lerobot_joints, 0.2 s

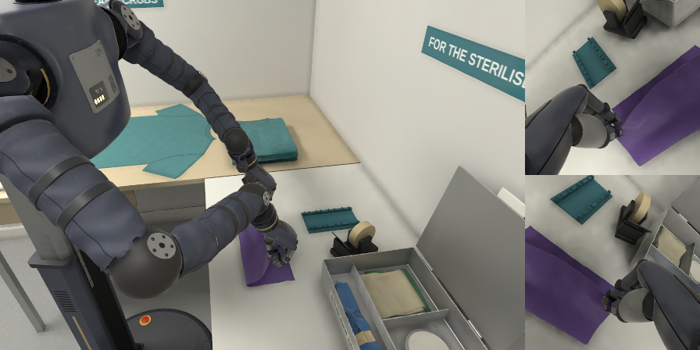R joints 52 25 -90 89 36 -57 61, 474 -29 939, -25 0 -97, 92 30 -24, 0, tips 13 43 125, 22 48 125, 4 51 126, -12 47 121, -28 49 109. L joints 28 44 -67 107 21 -67 75, 421 167 936, -22 -12 -97, -96 -13 24, 0, tips 16 -41 125, 22 -52 126, 4 -48 126, -12 -47 122, -28 -49 109. Torso joints 937. Base. Camera 496 -663 1611, -6 83 -56, 100 6 -1
{"right_j1.pos": 51.9, "right_j2.pos": 25.0, "right_j3.pos": -90.5, "right_j4.pos": 89.3, "right_j5.pos": 36.4, "right_j6.pos": -57.5, "right_j7.pos": 61.0, "right_grip.pos": 0, "right_thumb_x.pos": 13.3, "right_thumb_y.pos": 42.6, "right_thumb_z.pos": 124.6, "right_index_x.pos": 21.5, "right_index_y.pos": 48.4, "right_index_z.pos": 125.0, "right_middle_x.pos": 4.2, "right_middle_y.pos": 50.9, "right_middle_z.pos": 126.1, "right_ring_x.pos": -12.2, "right_ring_y.pos": 47.3, "right_ring_z.pos": 121.5, "right_little_x.pos": -27.8, "right_little_y.pos": 48.8, "right_little_z.pos": 109.4, "left_j1.pos": 27.7, "left_j2.pos": 44.2, "left_j3.pos": -67.4, "left_j4.pos": 107.4, "left_j5.pos": 21.2, "left_j6.pos": -67.4, "left_j7.pos": 74.9, "left_grip.pos": 0, "left_thumb_x.pos": 15.7, "left_thumb_y.pos": -41.2, "left_thumb_z.pos": 124.9, "left_index_x.pos": 21.8, "left_index_y.pos": -51.5, "left_index_z.pos": 126.0, "left_middle_x.pos": 4.2, "left_middle_y.pos": -48.2, "left_middle_z.pos": 126.2, "left_ring_x.pos": -12.5, "left_ring_y.pos": -46.6, "left_ring_z.pos": 121.6, "left_little_x.pos": -27.8, "left_little_y.pos": -48.9, "left_little_z.pos": 109.3, "t1.pos": 936.8, "forward.pos": 0.0, "left.pos": 0.0, "turn_left.pos": 0.0}

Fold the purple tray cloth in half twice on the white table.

{"right_j1.pos": 52.6, "right_j2.pos": 22.5, "right_j3.pos": -90.4, "right_j4.pos": 83.8, "right_j5.pos": 40.8, "right_j6.pos": -57.1, "right_j7.pos": 57.5, "right_grip.pos": 0, "right_thumb_x.pos": 15.5, "right_thumb_y.pos": 52.8, "right_thumb_z.pos": 121.8, "right_index_x.pos": 20.6, "right_index_y.pos": 42.8, "right_index_z.pos": 123.2, "right_middle_x.pos": 3.8, "right_middle_y.pos": 48.0, "right_middle_z.pos": 124.1, "right_ring_x.pos": -12.1, "right_ring_y.pos": 47.4, "right_ring_z.pos": 121.4, "right_little_x.pos": -27.8, "right_little_y.pos": 48.8, "right_little_z.pos": 109.4, "left_j1.pos": 29.7, "left_j2.pos": 43.1, "left_j3.pos": -68.2, "left_j4.pos": 103.4, "left_j5.pos": 25.3, "left_j6.pos": -66.3, "left_j7.pos": 73.2, "left_grip.pos": 0, "left_thumb_x.pos": 15.6, "left_thumb_y.pos": -52.7, "left_thumb_z.pos": 121.0, "left_index_x.pos": 20.6, "left_index_y.pos": -43.7, "left_index_z.pos": 123.1, "left_middle_x.pos": 4.0, "left_middle_y.pos": -43.9, "left_middle_z.pos": 124.6, "left_ring_x.pos": -12.5, "left_ring_y.pos": -46.5, "left_ring_z.pos": 121.6, "left_little_x.pos": -27.7, "left_little_y.pos": -49.4, "left_little_z.pos": 109.3, "t1.pos": 936.4, "forward.pos": 0.1, "left.pos": 0.0, "turn_left.pos": 0.0}
